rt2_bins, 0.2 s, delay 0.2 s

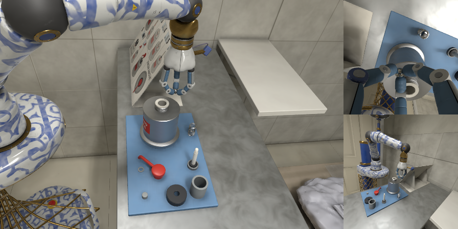R 548 -137 170, 0 -1 -100, -51 -86 1, 11, tips 0 -15 145, 11 6 144, -12 6 145. Base. Camera 203 -632 644, 41 59 -69, 86 -49 9

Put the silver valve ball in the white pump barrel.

0 117 125 121 128 128 133 255 128 128 128 128 128 128 128 128 128 128 128 128
